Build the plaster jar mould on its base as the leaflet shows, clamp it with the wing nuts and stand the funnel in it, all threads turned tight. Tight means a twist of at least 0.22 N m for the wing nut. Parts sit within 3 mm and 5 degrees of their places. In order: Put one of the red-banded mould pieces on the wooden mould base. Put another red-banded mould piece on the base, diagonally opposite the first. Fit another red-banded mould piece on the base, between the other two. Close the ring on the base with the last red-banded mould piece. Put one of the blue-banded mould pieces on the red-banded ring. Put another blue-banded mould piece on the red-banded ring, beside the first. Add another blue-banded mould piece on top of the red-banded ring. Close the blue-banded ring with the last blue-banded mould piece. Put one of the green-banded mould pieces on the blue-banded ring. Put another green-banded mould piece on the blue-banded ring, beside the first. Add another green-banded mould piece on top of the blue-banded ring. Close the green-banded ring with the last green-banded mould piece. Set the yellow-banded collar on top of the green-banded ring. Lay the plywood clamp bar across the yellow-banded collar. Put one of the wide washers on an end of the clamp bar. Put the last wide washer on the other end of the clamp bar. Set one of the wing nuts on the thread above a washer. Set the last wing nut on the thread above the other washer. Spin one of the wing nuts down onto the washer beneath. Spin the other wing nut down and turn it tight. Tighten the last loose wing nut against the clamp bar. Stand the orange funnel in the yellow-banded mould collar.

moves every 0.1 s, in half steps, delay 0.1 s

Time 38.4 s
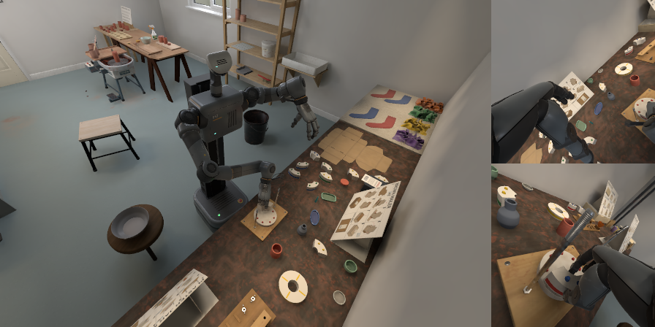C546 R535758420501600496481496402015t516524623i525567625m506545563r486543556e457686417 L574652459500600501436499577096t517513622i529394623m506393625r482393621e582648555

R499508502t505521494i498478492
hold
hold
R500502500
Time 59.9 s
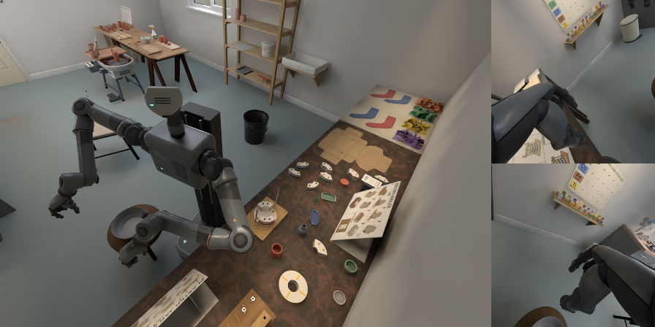C546 R289728381501600500404501470031t517514623i526578625m506543575r487540567e310638471 L388728329500600500583500555031t517486623i526421625m506456575r487460566e499684331

hold
hold
hold
hold
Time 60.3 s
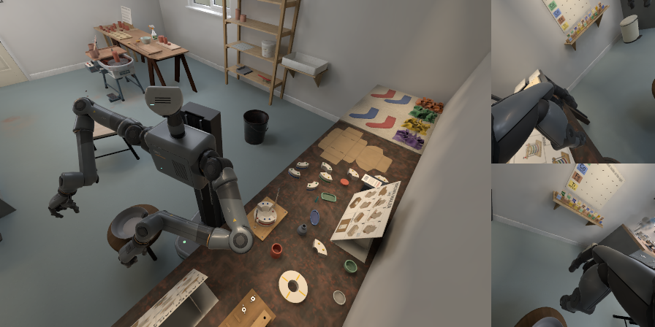C546 R290727381500600500405500470031t517514623i526578625m506543575r487540567e310638470 L389727329500600500583501555031t517486623i526421625m506456575r487460566e500683331

hold
L500500502
hold
hold
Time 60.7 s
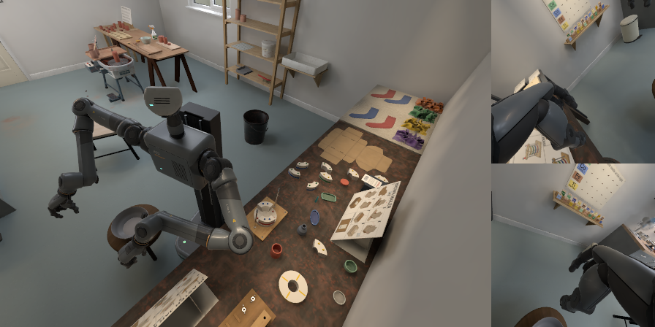C546 R290728381500600500404500470031t517514623i526578625m506543575r487540567e310638470 L388728329500600500583500555031t517486623i526421625m506456575r487460566e500684331

B500500500
E512500
E538499
E571497
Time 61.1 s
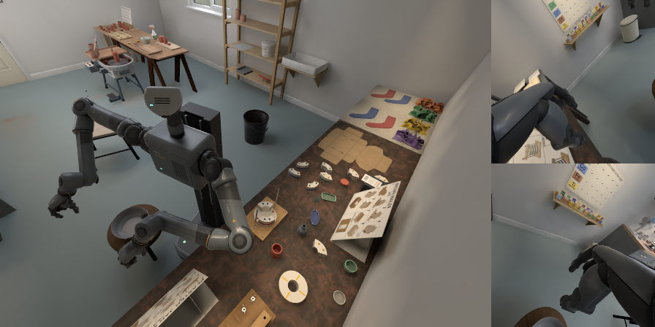C546 R290728381500600500404500470031t517514623i526578625m506543575r487540567e310638470 L388728329500600500583500555031t517486623i526421625m506456575r487460566e499684331

E600495
E615495
E613495
E592496
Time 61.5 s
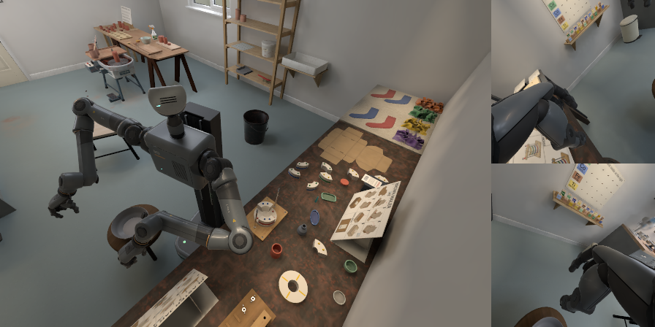C546 R290728381500600500404500470031t517514623i526578625m506543575r487540567e310638470 L388728329500600500583500555031t517486623i526421625m506456575r487460566e499684331

E559497
hold
hold
hold
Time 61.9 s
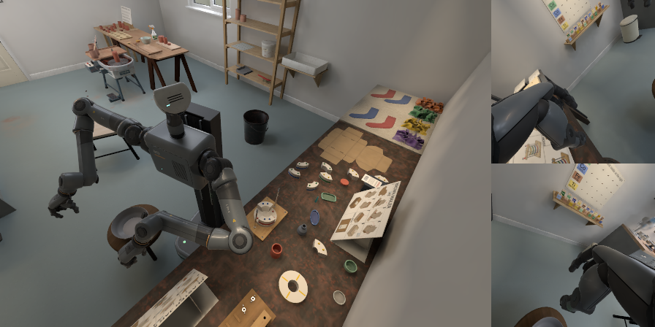C546 R290728381500600500404500470031t517514623i526578625m506543575r487540567e310638470 L388728329500600500583500555031t517486623i526421625m506456575r487460566e499684331

hold
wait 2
L500486500t500501500i500499500
L501470499500498500500
L503444497499496499500
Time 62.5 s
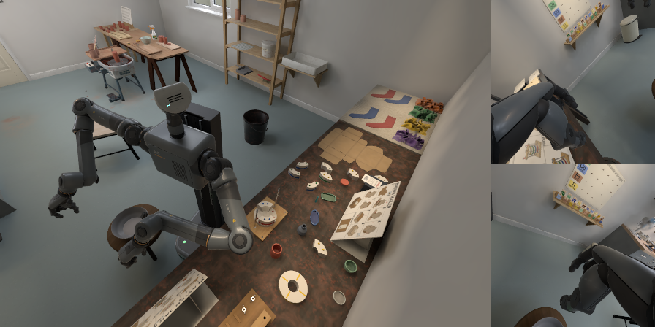C546 R290728381500600500404500470031t517514623i526578625m506543575r487540567e310638470 L388727329500600500583500555031t517486623i526421625m506456575r487460566e499683331

L504420493499494499500
L509398481499490499500
L518386468497488497500
L529388451497488497500e514436488
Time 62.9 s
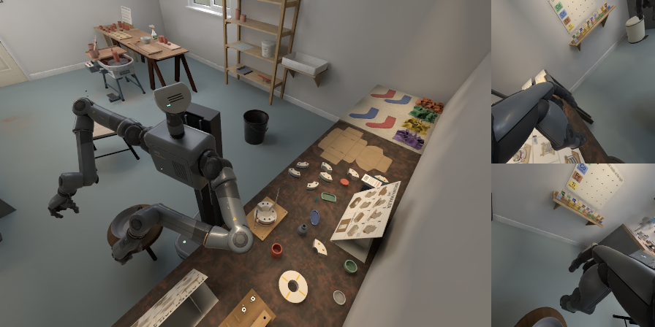C546 R290728381500600500404500470031t517514623i526578625m506543575r487540567e310638470 L390710327500600499580501559032t517487623i527421625m506456575r487460566e499676328

L538400432497486497500e525438496
L547420413494484497500e531446504
L555442399496482496500
L559464391496482496500
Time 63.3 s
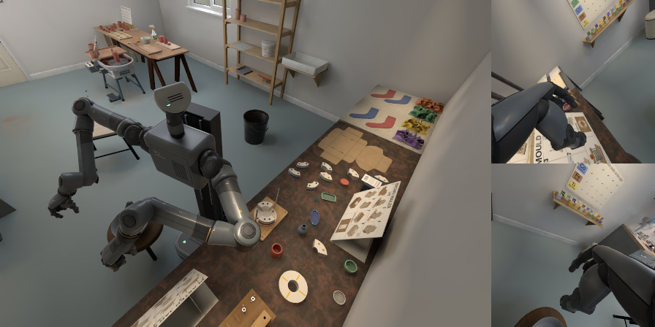C546 R290728381500600500404500470031t517514623i526578625m506543575r487540567e310638470 L396690315502600496575501566032t517487623i527421625m506456575r487460566e504663327

L562480385496482496500
L566492387496480496500
L569498389493480496500
L576502393493480496500
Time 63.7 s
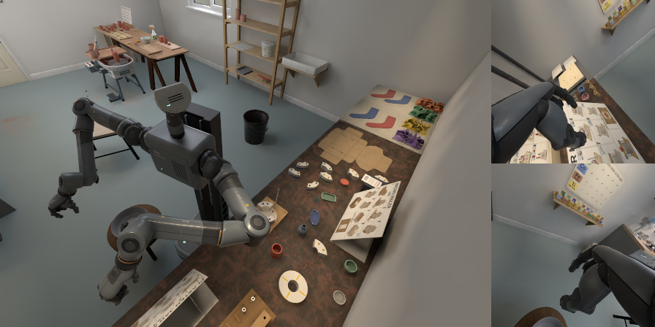C546 R290728381500600500404500470031t517514623i526578625m506543575r487540567e310638470 L410683291505600494565501576032t517487623i527421625m506456575r487460566e510658330

L582502396494480495500e520486513
L588500404494478495500e522482515
L595500411494478495500
L601500419495478493500
